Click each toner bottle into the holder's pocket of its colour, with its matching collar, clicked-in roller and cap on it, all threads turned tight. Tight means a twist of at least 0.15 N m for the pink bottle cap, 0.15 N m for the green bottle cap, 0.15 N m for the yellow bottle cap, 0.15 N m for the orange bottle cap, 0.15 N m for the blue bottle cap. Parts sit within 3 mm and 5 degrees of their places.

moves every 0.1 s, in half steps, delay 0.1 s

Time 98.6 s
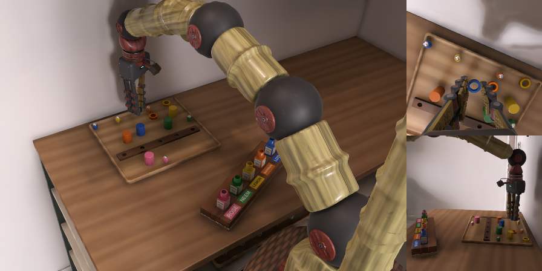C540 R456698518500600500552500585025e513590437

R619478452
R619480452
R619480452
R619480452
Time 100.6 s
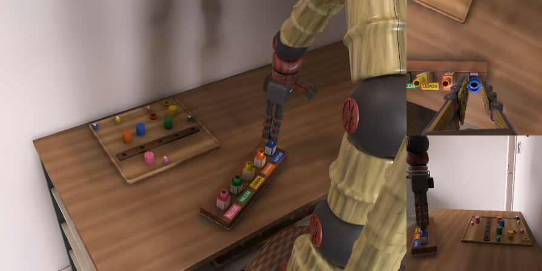C540 R557687479500600499552500585025e564546403

hold
R501502498
R501506498
R500508497
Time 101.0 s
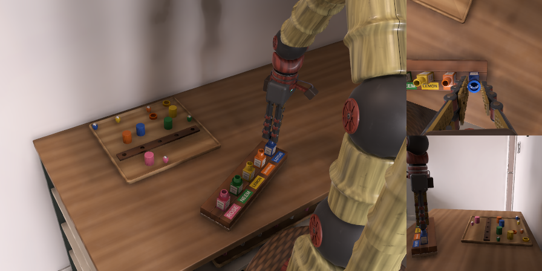C540 R557688479500600499552500585025e564547404

R500508497
R501508496
R501508496
R500508497
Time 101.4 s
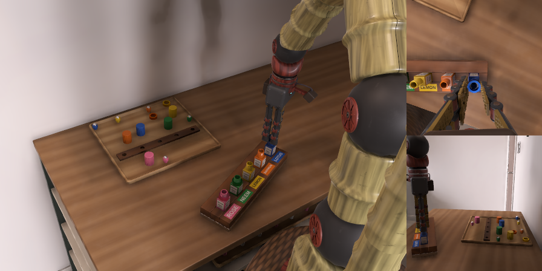C540 R557690479500600500552500585025e564547405

R500508497
R501508498
R501508498
R500508497
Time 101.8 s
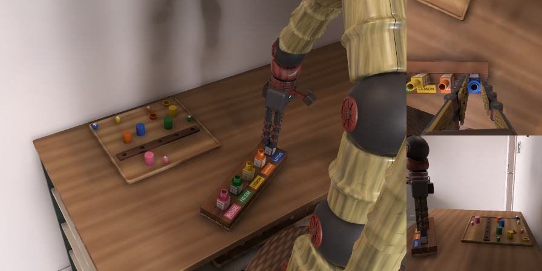C540 R557693479500600499552500585025e564548406

R500506497
hold
hold
hold
hold
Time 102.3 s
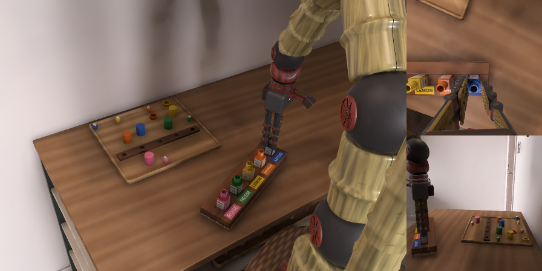C540 R557694479500600500552500585025e564549408

hold
hold
hold
R500496497500500500510
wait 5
